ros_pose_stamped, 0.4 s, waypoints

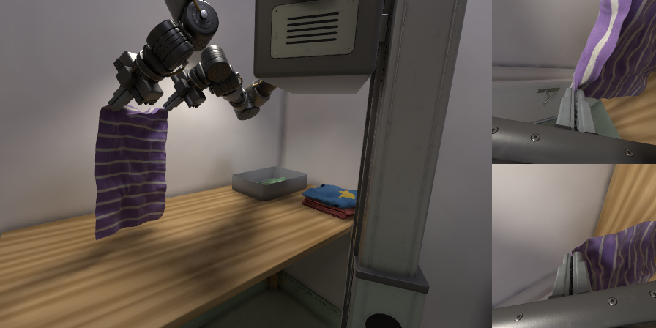R 512 -95 406, 82 0 -57, -57 0 -82, 2. L 512 103 406, 82 0 -58, -58 0 -82, 2. Base. Camera -4 560 391, 35 -92 -21, -93 -36 2
right_pose: {position: {x: 0.5122, y: -0.0946, z: 0.4060}, orientation: {x: -0.629, y: 0.626, z: -0.327, w: 0.326}}
right_gripper: {position: 0.0018}
left_pose: {position: {x: 0.5118, y: 0.1032, z: 0.4060}, orientation: {x: -0.628, y: 0.627, z: -0.326, w: 0.325}}
left_gripper: {position: 0.0024}
base: {forward: 0.0000, left: 0.0000, turn_left: 0.000}

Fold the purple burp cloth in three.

right_pose: {position: {x: 0.5127, y: -0.0949, z: 0.4069}, orientation: {x: -0.628, y: 0.626, z: -0.327, w: 0.327}}
right_gripper: {position: 0.0000}
left_pose: {position: {x: 0.5120, y: 0.1031, z: 0.4069}, orientation: {x: -0.628, y: 0.627, z: -0.326, w: 0.325}}
left_gripper: {position: 0.0000}
